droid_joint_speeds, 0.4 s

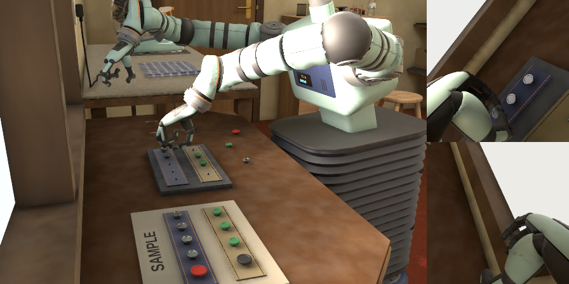R joints 100 58 -57 86 100 -84 51, 680 -135 164, 0 0 -100, 91 42 0, 34, tips 12 8 93, 13 71 94, 6 36 62. L joints 116 62 -98 107 80 -59 85, 615 113 54, -1 -1 -100, -97 26 1, 6, tips 15 -25 90, 15 -51 91, 6 -38 54. Torso joints 102. Base. Camera 926 990 406, -40 -85 -34, -91 42 0

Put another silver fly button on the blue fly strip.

[0.00, 0.00, 0.00, 0.00, 0.00, 0.00, 0.00, 0.58, 0.000, 0.000, 0.000, 0.000, 0.000, 0.000, 0.000, 0.000, 0.000, -0.09, 0.05, 0.01, -0.19, 0.05, 0.16, -0.31, 1.00, 0.000, 0.000, 0.000, 0.000, 0.000, 0.000, 0.000, 0.000, 0.000, 0.000, 0.000, 0.000, 0.000]
